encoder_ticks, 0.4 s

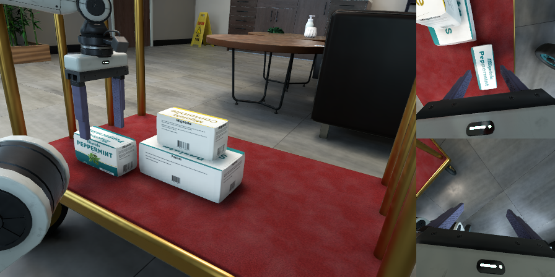R joints 52 64 -57 109 74 -93 40, 419 -335 569, 0 0 -100, 0 -100 0, 128. L joints -26 21 20 100 27 -82 -57, 223 444 319, -1 0 -100, -67 -74 0, 86. Torso joints 80. Camera 331 -232 574, 19 90 -38, 98 -18 6
2637,2774,1396,3283,2892,994,2499,128,1754,2293,2275,3187,2360,1116,1402,86,80

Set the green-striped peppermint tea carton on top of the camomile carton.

2637,2774,1396,3283,2892,994,2499,128,1780,2281,2246,3091,2344,1197,1383,83,80
